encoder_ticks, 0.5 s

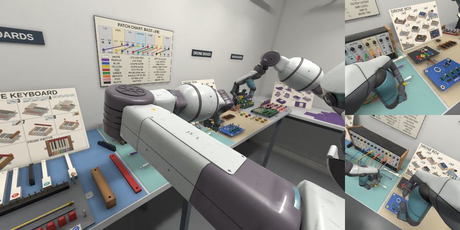R joints 150 81 -87 108 100 -87 28, 624 -441 234, -22 16 -96, 97 10 -21, 8, tips 24 38 133, 26 78 135, 9 54 93. L joints 136 13 -95 107 63 -66 102, 670 -267 64, -11 -34 -93, -99 14 7, 0, tips 24 -45 133, 27 -68 136, 9 -56 79. Torso joints 281. Base. Camera 226 441 450, 70 -62 -36, -64 -76 7
3756,2972,1058,3280,3191,1054,2367,8,24,38,133,26,78,135,9,54,93,3591,2197,962,3261,2765,1298,3205,0,24,-45,133,27,-68,136,9,-56,79,281,0,0,2048

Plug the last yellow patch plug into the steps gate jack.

3729,2972,1088,3281,3187,1049,2368,7,24,38,133,26,79,135,9,54,92,3652,2301,994,3448,2840,1080,3514,0,26,-57,128,30,-56,129,8,-56,80,281,0,0,2048
